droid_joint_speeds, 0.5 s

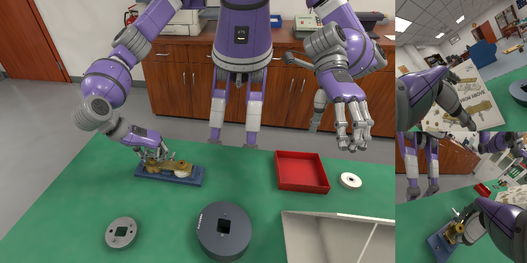R joints 77 29 -54 46 93 -91 -106, 523 -212 65, 0 0 -100, -40 92 0, 23, tips 16 27 124, 24 64 125, 6 65 126, -10 43 55. L joints 42 42 -27 127 3 -78 57, 530 218 228, 43 2 -90, -88 -22 -42, 96, tips 15 12 123, 21 -106 124, 4 -106 125, -13 -107 122. Torso joints 468. Base. Camera 912 40 534, -74 -20 -65, -22 97 -5

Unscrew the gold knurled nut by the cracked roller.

[-0.57, 0.63, 0.14, 1.31, -0.46, 1.26, 2.34, 0.64, 0.000, -0.012, 0.000, -0.001, 0.017, 0.001, 0.000, 0.014, 0.001, 0.000, -0.005, 0.012, 0.00, 0.00, 0.00, 0.00, 0.00, 0.00, 0.00, 0.00, 0.000, 0.000, 0.000, 0.000, 0.000, 0.000, 0.000, 0.000, 0.000, 0.000, 0.000, 0.000, -0.001, 0.000, 0.000, 0.000]
